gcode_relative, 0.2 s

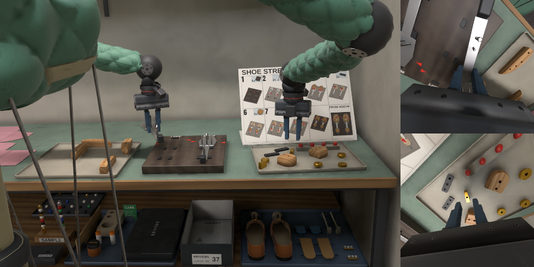R 850 -370 75, 0 0 -100, -1 -100 0, 26. L 707 76 113, -1 0 -100, -63 77 1, 21. Base. Camera -509 -623 507, 88 38 -29, 38 -92 -5

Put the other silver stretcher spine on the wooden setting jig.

T2 G91 G1 X7.7 Y-30.6 Z-11.2 A-0.3 B-0.3 C-12.9 S0.3
